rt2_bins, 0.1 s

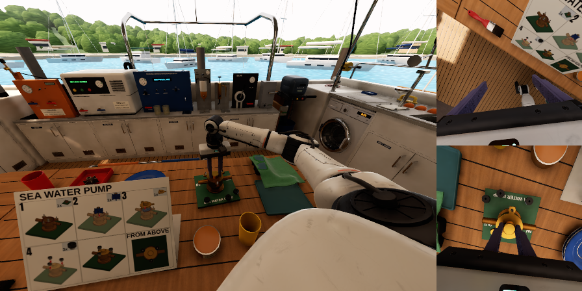R 499 -424 102, 0 0 -100, 54 84 0, 34. L 469 260 310, 0 0 -100, 0 -100 0, 128. Base. Head -46 33. Camera 132 -64 595, 58 -61 -54, -72 -69 0

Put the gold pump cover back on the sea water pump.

0 128 128 128 128 128 128 168 128 128 128 128 128 128 0 128 128 128 128 128
